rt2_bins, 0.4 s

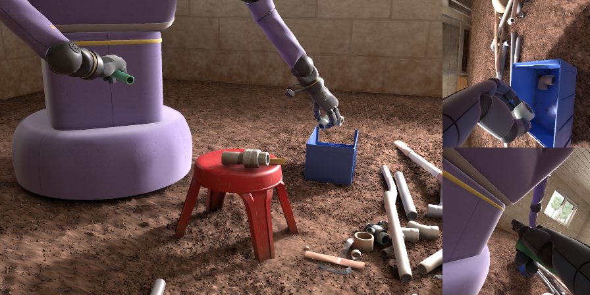R 377 -20 357, -48 35 -80, -31 79 53, 0, tips 61 81 67, 26 25 65, 7 25 65. L 281 674 180, -42 37 -83, -87 -41 26, 24, tips 22 -20 105, 26 -59 106, 7 -59 106. Camera 1574 -242 556, -88 37 -29, 39 92 0

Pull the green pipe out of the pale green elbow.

0 128 128 128 128 128 128 255 128 128 128 128 128 128 128 128 128 129 129 129 128 128 128 191 126 156 140 128 108 137 128 116 132
